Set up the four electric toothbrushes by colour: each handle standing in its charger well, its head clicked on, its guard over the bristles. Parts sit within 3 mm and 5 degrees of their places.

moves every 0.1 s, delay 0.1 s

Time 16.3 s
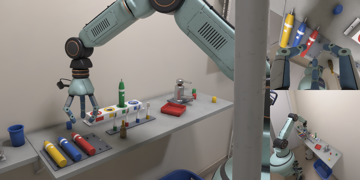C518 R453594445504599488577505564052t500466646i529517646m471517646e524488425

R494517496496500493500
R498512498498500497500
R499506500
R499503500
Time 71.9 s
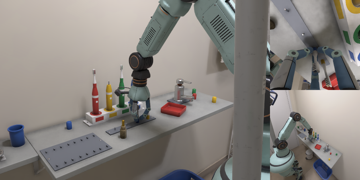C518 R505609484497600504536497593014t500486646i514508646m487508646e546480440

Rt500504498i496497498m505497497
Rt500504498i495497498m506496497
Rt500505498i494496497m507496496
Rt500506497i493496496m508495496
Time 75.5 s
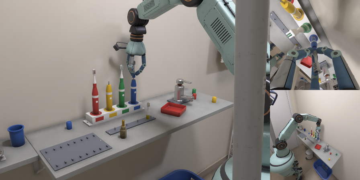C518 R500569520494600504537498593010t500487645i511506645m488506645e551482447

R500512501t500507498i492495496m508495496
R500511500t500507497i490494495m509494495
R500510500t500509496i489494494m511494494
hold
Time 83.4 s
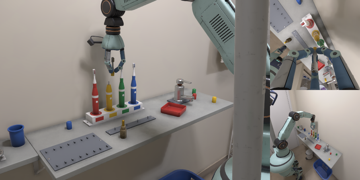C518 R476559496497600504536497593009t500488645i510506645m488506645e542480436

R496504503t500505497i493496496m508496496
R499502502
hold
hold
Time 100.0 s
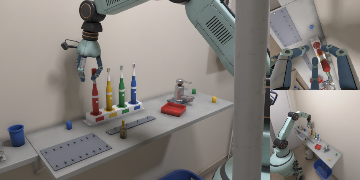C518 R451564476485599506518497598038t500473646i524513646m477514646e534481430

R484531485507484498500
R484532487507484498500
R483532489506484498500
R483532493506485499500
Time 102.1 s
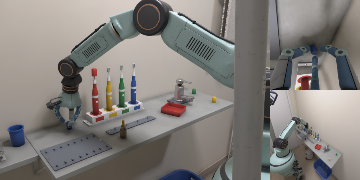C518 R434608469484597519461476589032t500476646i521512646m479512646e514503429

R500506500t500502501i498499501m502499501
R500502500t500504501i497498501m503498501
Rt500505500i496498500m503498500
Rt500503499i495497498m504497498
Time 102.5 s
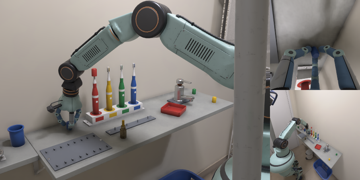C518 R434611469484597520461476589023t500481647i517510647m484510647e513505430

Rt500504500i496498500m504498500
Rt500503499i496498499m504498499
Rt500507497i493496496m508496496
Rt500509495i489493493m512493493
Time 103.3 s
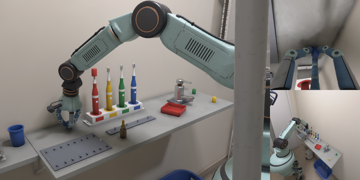C518 R434611469484597520461475589017t500483646i514508646m486508646e513505430

R500499500
R501494499
R503487497
R509480493
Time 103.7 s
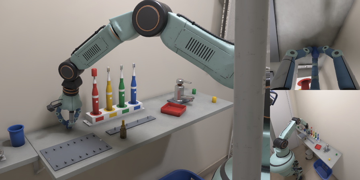C518 R434609469484597520461475589017t500483646i514508646m486508646e514504429

R517474490
R525469489500500499500
R532466491499500499500
R536466497
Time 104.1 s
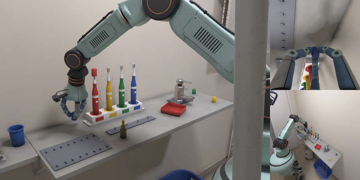C518 R443597465484597520460475588017t500483646i514508646m486508646e521493427

R538466503499500498500
R537466509
R536466514498500498500
R535467517
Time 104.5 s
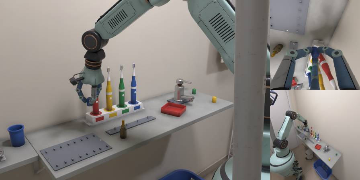C518 R459582468485597519460477589017t500483646i514508646m486508646e535478424

R534468520
R534468523499500498500
R533468525
R531469527
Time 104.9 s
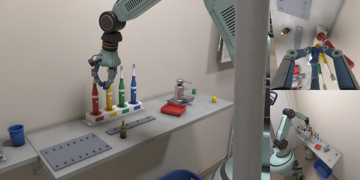C518 R474568477487598517459479589017t500483646i514508646m486508646e547470424

R531470529499501499500
R530472531
R529472533499500498500i490496496m509493495
R528474534
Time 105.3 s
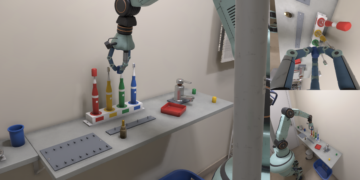C518 R487555491487598515460481590017t500483646i514508646m486508646e556467424

R526476536
R523480539499500499500
R519486541
R514494538500500499500
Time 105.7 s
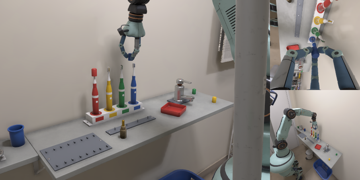C518 R497545508489598514459483590017t500483646i514508646m486507646e558468430

R509501531500500499500
R504504521
R500505512
R499504505
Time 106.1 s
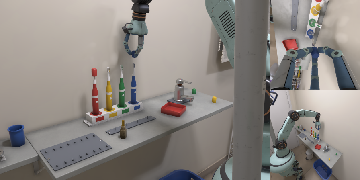C518 R500545520490599513459484590017t500483646i514508646m486507646e556474439

R500502502t500508496i491494495m510494494
hold
hold
hold
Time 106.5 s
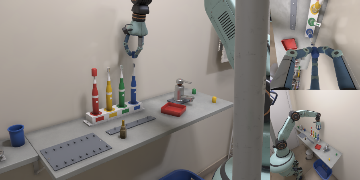C518 R500546521490599513459484590017t500483646i514508646m486507646e555475440

R499503500
R499507500
R500511500
R500514500
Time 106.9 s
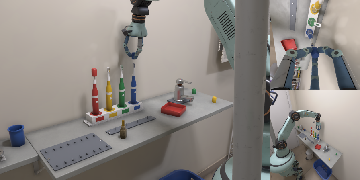C518 R500548521490599513459484590017t500483646i514508646m486507646e555475440

R500515500
R500516500
R500517500
R500516500
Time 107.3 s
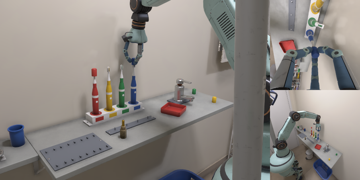C518 R500555521490599513459484590017t500483646i514508646m486507646e554476441

R500512500
R500509500
hold
R500502500
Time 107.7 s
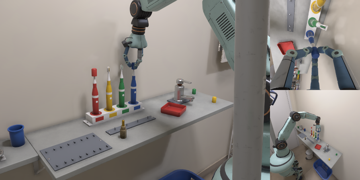C518 R500559520490599514459483590017t500484646i514508646m486508645e554477442

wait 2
Rt500504498i495498498m505497498
Rt500499500i499500500m501500500
Rt500498500i502501500m498501500
Rt500496500i503502500m496502500
Ri503501500
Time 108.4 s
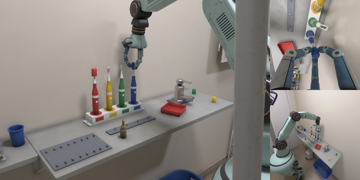C518 R500560520490599513459483590020t500482646i515509646m485509646e554477442

Ri503501500
Rt500498500i502501500m498501500
Rt500498501m498501501
Ri501501501
hold
Ri501501500
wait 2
R501494501t500496500i503502500m496502500
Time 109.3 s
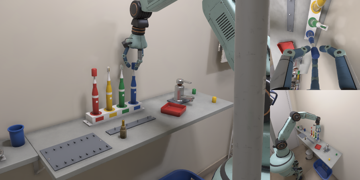C518 R500560521490599513459483590030t500477647i520511646m480511647e554477442

R503488502
R509483506500501499500m497502500
R517482512500502499500
R526487518501502499500
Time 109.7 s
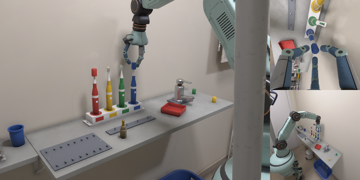C518 R502555522490599514460484590037t500473647i522513646m477513647e555476442

R535493523501503499500
R539501526501503499500
R541508529502503499500
R541512529502504499500
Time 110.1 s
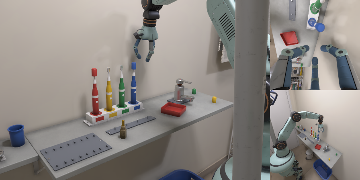C518 R516552532492599515463483591038t500473647i523513646m477514647e559477445

R541514528501504499500
R541515528502503499500
R540516527502503499500
R539517527502504499500
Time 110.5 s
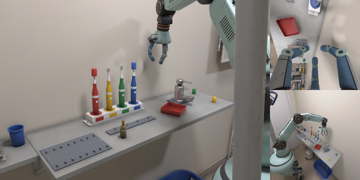C518 R533558545494598518468481593038t500473647i523513646m477514647e564480452

R539518527502504499500
R539519527502503498500
R539519527501503498500
R539520527501504499500
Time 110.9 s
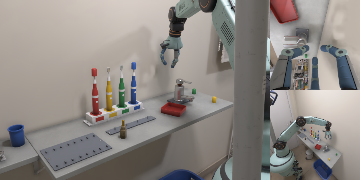C518 R551566557496598520472480594038t500473647i523513646m477514647e570487461

R538521526502504499500
R538522526502503499500
R538523526502503499500
R537525525502503499500
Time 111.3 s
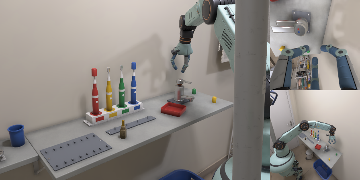C518 R567575569498598522477479595038t500473647i523513646m477514647e576497470

R535527525502504499500
R533529523502504499500
R531532521502503499500
R524532516502502499500
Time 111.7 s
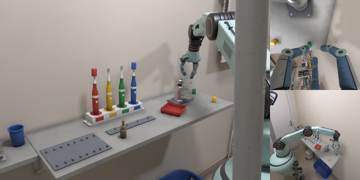C518 R581585579500597523481477596038t500473647i523513646m477514647e583513480

R517530511502502499500
R509522507
R504514503
R502507501
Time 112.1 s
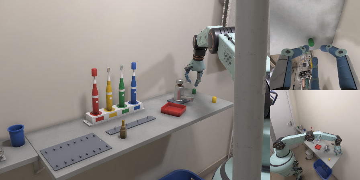C518 R590598586502597525484475596038t500473647i523513646m477514647e587525484

R501503500500501500500
hold
hold
hold
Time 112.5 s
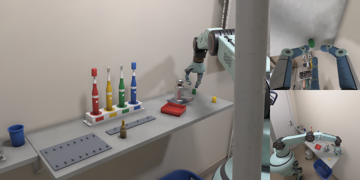C518 R591601586502597525485475596038t500473647i523513646m477514647e587527484

R500506499
R499512497t500505500i496498500m505497500
R499518497
R500521497t500505500i496498500m505497500
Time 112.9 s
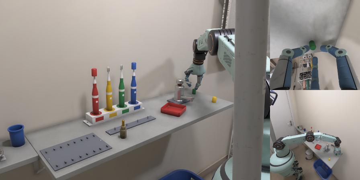C518 R591605586502597525485475596033t500476647i521512647m479512647e587526484

R500519498t500505500i496497500m505497500
R500513499t500505500i496497500m505497500
R500507500t500501500i499499500m502499500
Rt500504498i495497498m506497497
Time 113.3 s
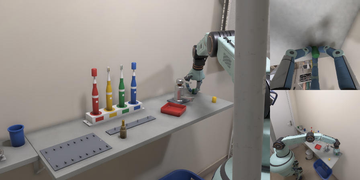C518 R591612585502597525485475596021t500482647i517509647m484509647e587528485

Rt500507497i491495496m509495495
Rt500509496i489494494m511494494
hold
Ri490495495
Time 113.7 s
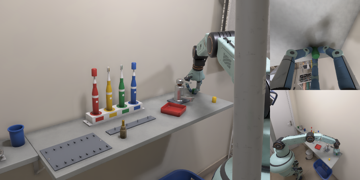C518 R591612585502597525485475596017t500483646i515508646m486508646e587528485

hold
Ri491495496
hold
hold
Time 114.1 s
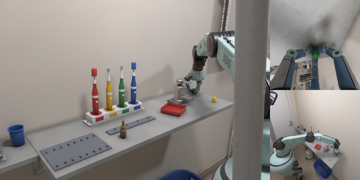C518 R591612585502597525485475596017t500484646i515508646m486508646e587528485

R499493500
R498484499500499500500
R493473495500498500500
R487466491499497500500
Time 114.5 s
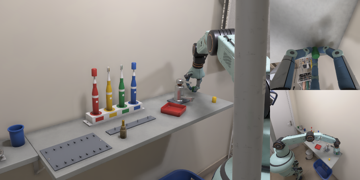C518 R590607585502597526484475596017t500484646i515509646m486508645e587526484

R479461486499496500500
R472462481499495500500
R468464478499495500500
R464467475498495500500
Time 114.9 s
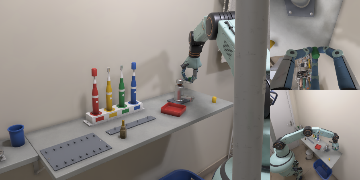C518 R582593579501597525479476595017t500484646i515509646m486508645e582510479

R463470474498495500500
R463472474498495500500
R462472474498494500500
R461473474498494500500
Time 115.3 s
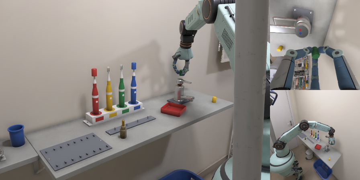C518 R564578566499597523470478593017t500484646i515509646m486508645e575495469

R461474474498495500500
R460474473499495500500
R460475472499494500500
R460476472498494500500
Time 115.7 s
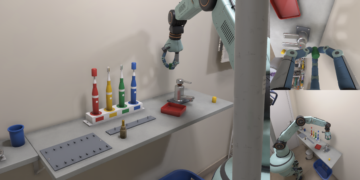C518 R547566553498598522462479590017t500484646i515509646m486508645e569485458

R460477473498495500500i491494495m509495496
R460477473498495500500
R460478473498494500500
R459480472498494501500
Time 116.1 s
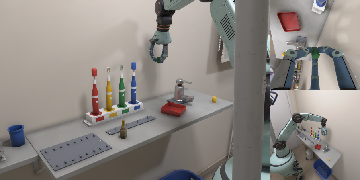C518 R530556541496598519455481587017t500484646i515508646m486508646e563478449

R459481472499495501500
R458481472499495500500
R458482471498494500500
R458484472498494500500
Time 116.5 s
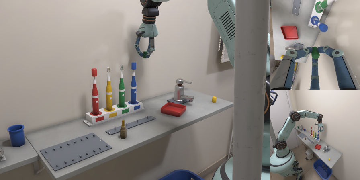C518 R512547528495598518448482583017t500484646i515508646m486508646e559475442

R458487472499495500500
R458492472499495501500
R463499475499495501500
R471506480499496500500
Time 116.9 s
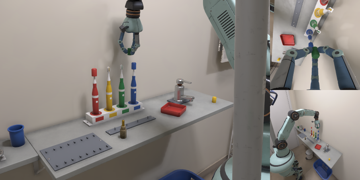C518 R493542515493599516441483579017t500484646i515508646m486508646e553474437

R482509487499497500500
R491508494
R497505498
R498502499
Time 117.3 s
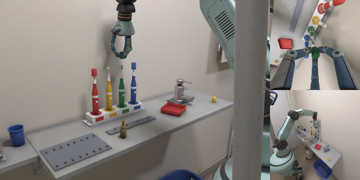C518 R487545510493599515438484577017t500484646i515508646m486508646e550475436

R499501499
hold
hold
hold
R500503501
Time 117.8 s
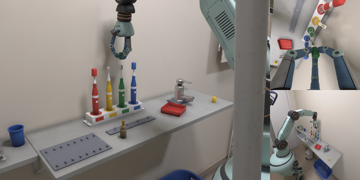C518 R486546509493599515438484577017t500484646i515508646m486508646e550475436

R500506500
R500511500
R500514500500500501500
R500516500
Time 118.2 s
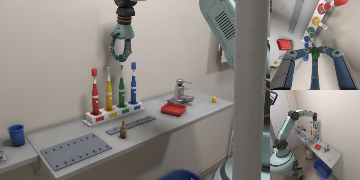C518 R486549509493599514438484577017t500484646i515508646m486508646e549475436

R500517500
R500517500
R500516500
R500513500
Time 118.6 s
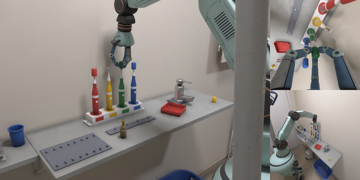C518 R486557509492599514439484577017t500484646i515508646m486508646e549476437

R500509500
hold
R500501500
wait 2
Rt500504498i495498498m504498498
Rt500499500i499500500m501500500
Rt500498500i502501500m498501500
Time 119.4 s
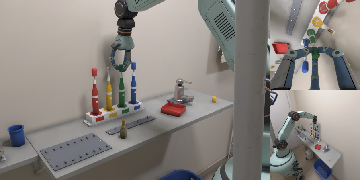C518 R486560509492599515439484577017t500484646i515508646m486508646e548477437

Rt500496500i504502500m497502500
Rm497502500
Ri502501500m497502500
Rt500498500m497502500
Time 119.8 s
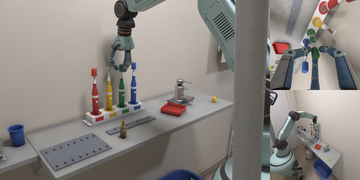C518 R486560509492599514439484577024t500480646i518510646m483510646e548477438

Rt500498501i501501501
Rm498501501
hold
Rt500499500
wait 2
R501494500t500496500i504502500m497502500
R503486501
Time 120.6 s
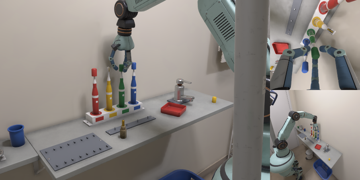C518 R486560509492599514439484577031t500476647i520511647m480512647e548477438

R508478503500502500500
R516475505499504501500
R527476509499505501500
R536482511499506501500
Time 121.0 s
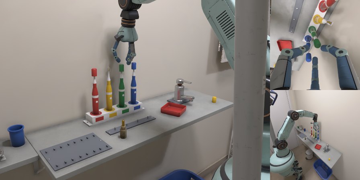C518 R491550511492599514442484580038t500473647i523513647m477514647e551475436

R543491513499507501500
R547499515499508501500
R547505515499508501500
R548508515499507500500
